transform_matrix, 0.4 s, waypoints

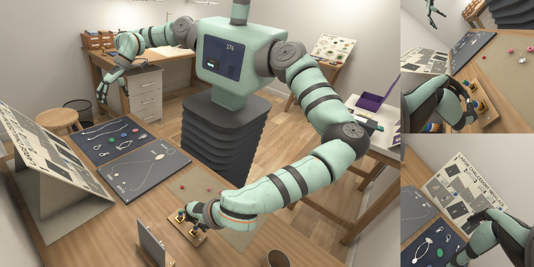R 413 -216 219, 0 0 -100, 100 0 0, 81, tips 13 -10 103, 18 89 104, 3 90 105. L 471 285 54, 0 0 -100, -15 99 0, 3, tips 15 -27 90, 16 -48 91, 5 -37 54. Base. Camera 727 472 582, -63 -52 -57, -69 72 10
right matrix: 0.000 1.000 -0.002 0.413 1.000 0.000 0.000 -0.216 0.000 -0.002 -1.000 0.219; gripper: 0.081; thumb: 0.013 -0.010 0.103; index: 0.018 0.089 0.104; middle: 0.003 0.090 0.105
left matrix: -0.989 -0.151 0.003 0.471 -0.151 0.989 0.005 0.285 -0.004 0.004 -1.000 0.054; gripper: 0.003; thumb: 0.015 -0.027 0.090; index: 0.016 -0.048 0.091; middle: 0.005 -0.037 0.054
base: 0.000 0.000 0.000

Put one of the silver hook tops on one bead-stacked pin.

right matrix: 0.000 1.000 -0.003 0.414 1.000 0.000 0.000 -0.216 0.000 -0.003 -1.000 0.219
left matrix: -0.751 0.660 -0.001 0.470 0.660 0.751 0.003 0.282 0.003 0.002 -1.000 0.054; gripper: 0.000; thumb: 0.016 -0.031 0.088; index: 0.016 -0.044 0.090
